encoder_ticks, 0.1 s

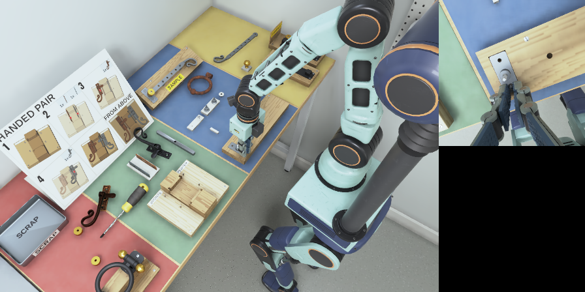R joints -5 9 14 141 -4 31 24, 308 97 42, -1 0 -100, -1 -100 0, 8. Torso joints 363. Base. Camera -68 633 1045, 37 -41 -83, -74 -67 -1
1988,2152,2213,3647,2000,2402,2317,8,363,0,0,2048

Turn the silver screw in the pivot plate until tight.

1936,2158,2162,3642,2017,2398,2622,0,363,0,0,2048
